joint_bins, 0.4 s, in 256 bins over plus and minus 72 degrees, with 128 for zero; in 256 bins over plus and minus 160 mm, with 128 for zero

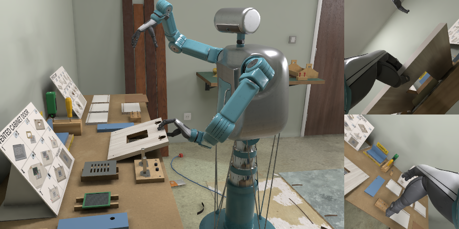R joints 108 42 -51 97 73 -112 45, 503 -242 448, 0 0 -100, 100 0 0, 96, tips 15 -12 123, 21 106 124, 4 106 125. L joints 53 27 -115 102 -73 -99 105, 457 79 77, 96 -3 -27, -26 19 -95, 11, tips 19 -34 124, 20 -61 125, 3 -59 124. Torso joints 321. Base. Camera 635 1526 602, -15 -94 -29, -99 15 1

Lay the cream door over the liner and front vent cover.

128 128 128 128 128 128 128 255 128 128 128 128 128 128 128 128 128 120 125 131 113 117 127 134 0 128 128 128 128 128 128 128 128 128 127 128 128 128
